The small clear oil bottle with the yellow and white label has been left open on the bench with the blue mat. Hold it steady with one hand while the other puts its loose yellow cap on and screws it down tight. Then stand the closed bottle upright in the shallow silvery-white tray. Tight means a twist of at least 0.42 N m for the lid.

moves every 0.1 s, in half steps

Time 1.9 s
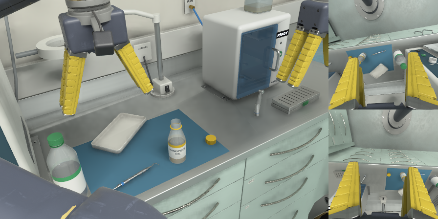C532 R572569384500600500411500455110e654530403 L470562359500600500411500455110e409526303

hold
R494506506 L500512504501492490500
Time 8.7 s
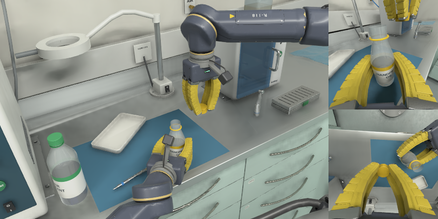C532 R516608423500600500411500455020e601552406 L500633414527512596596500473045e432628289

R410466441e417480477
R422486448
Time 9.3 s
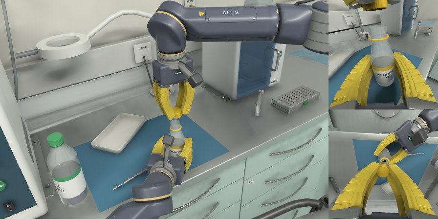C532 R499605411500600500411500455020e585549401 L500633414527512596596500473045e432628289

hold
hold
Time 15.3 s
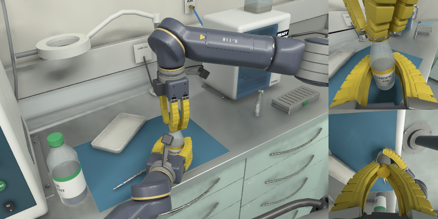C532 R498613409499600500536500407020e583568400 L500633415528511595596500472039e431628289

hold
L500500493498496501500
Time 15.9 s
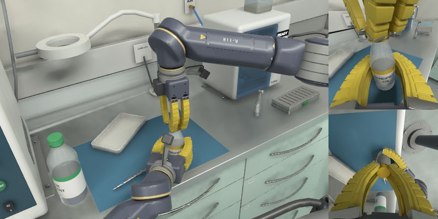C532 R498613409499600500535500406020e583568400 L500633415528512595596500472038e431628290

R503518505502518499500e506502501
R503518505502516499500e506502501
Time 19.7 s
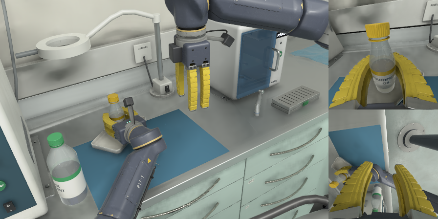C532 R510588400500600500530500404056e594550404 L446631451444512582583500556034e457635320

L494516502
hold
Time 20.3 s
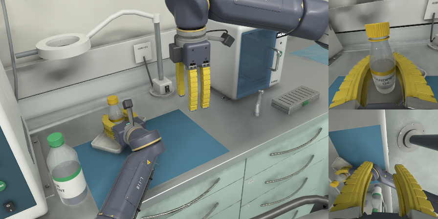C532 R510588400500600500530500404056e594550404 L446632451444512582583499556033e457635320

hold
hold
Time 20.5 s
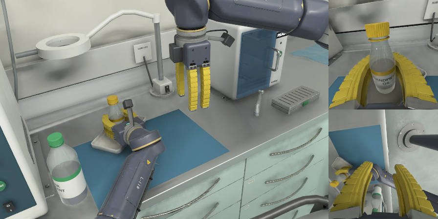C532 R510588400500600500530500404056e594550405 L446632451444512582583500556035e457634320

hold
hold
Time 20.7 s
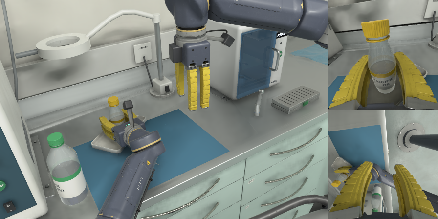C532 R510588400500600500530500404056e594550405 L446633451444512582583500556064e457635320

hold
hold
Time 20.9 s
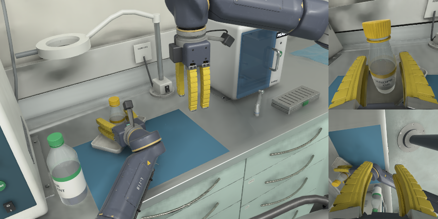C532 R510588400500600500530500404056e594550405 L446633451444512582583500556080e457635320

hold
L501498497
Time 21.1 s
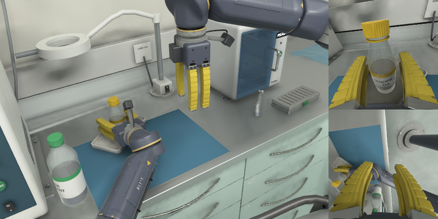C532 R510588400500600500530500404056e594550405 L446633451444512582583500556080e457635320

L509496485
L520492468
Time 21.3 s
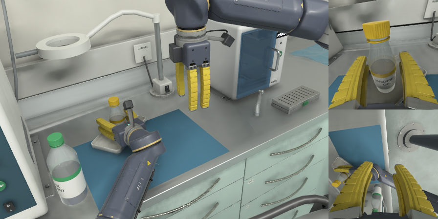C532 R510588400500600500530500404056e594550404 L446633450444512582583500556080e457635319

L533486451
L540476439
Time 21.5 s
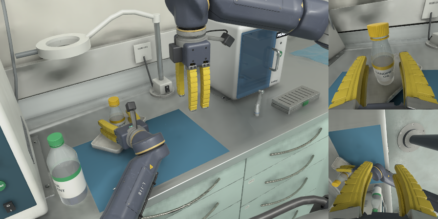C532 R510588400500600500530500404056e594550404 L450631445444513582583500556080e457637315

L543464437
L542454440
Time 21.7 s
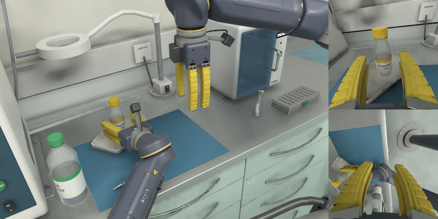C532 R510588400500600500530500404056e594550405 L454628439445513582583500556080e457640311

L538444445
L534442450
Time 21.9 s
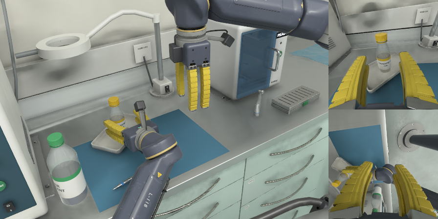C532 R510588400500600500530500404056e594550405 L458623433445513582583500556080e458642309

L527448461
L519462471
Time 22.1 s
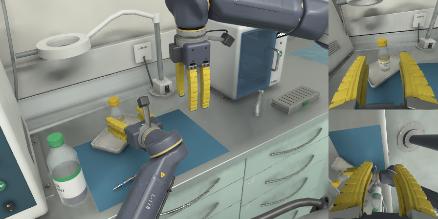C532 R510588400500600500530500404056e594550405 L461617428445513582583500556080e459643308

L509478485
L504492495
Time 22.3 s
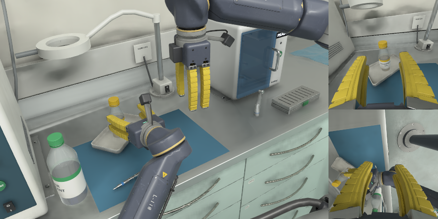C532 R510588400500600500530500404056e594550405 L462614426445513582583500556080e460643308

hold
hold
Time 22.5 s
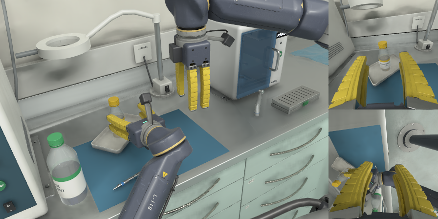C532 R510588400500600500530500404056e594550404 L462614426444513582583500556080e460643308

hold
hold
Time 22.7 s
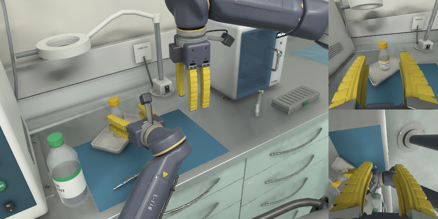C532 R510588400500600500530500404056e594550404 L462614426444512582583500556080e460643308

hold
hold
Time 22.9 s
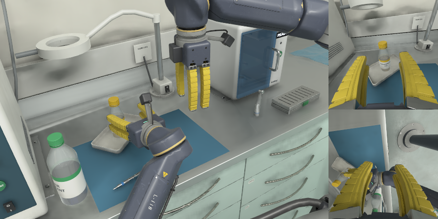C532 R510588400500600500530500404056e594550404 L462614426444512582583500556080e460643308

hold
hold
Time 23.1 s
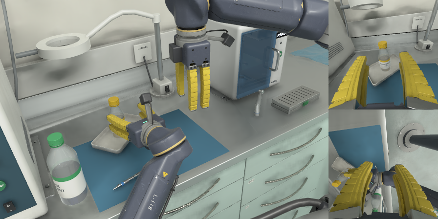C532 R510588400500600500530500404056e594550404 L462614426444512582583500556080e460643308

hold
hold
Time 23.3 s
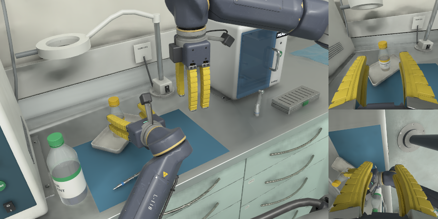C532 R510588400500600500530500404056e594550404 L462614426444512582583500556080e460643308

done
